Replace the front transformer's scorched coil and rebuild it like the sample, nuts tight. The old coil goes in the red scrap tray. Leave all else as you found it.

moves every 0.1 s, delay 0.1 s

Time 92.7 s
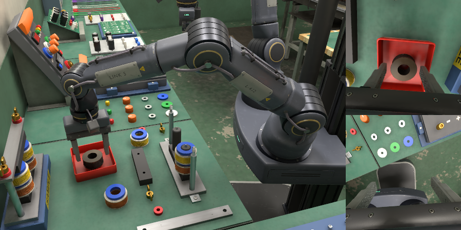C533 R510593505500600500503500600110e575526548 L445638416500600500406500465067e520554405

L527488458500503500506e524483474
L529491453500503500500e526485472
L528495455500503500500
L527497457500503500500
L523499465500503500500
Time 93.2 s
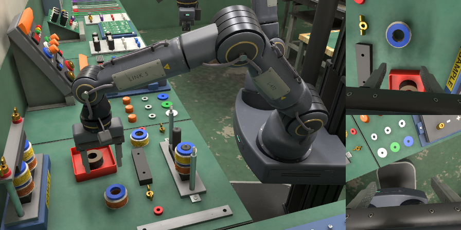C533 R510593504500600500503500600110e575526548 L459633393499600500405499470073e534546392

L516503477500502499500
L508504488
L503502495
hold
hold
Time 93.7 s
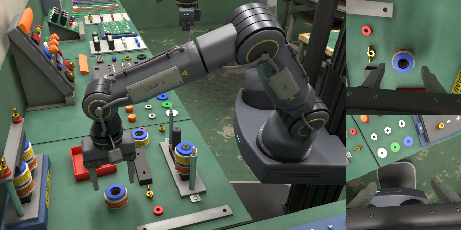C533 R510593504500600500503500600110e575526548 L464634384500600500404500472073e536545390

hold
L501506501
L501513501
L501521500
L501524500
L501520500
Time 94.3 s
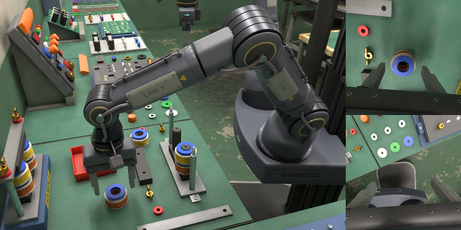C533 R510593504500600500503500600110e575526548 L464641384500600500404500472073e534547389

L501513500
L501506501
hold
hold
L501498500500501500460
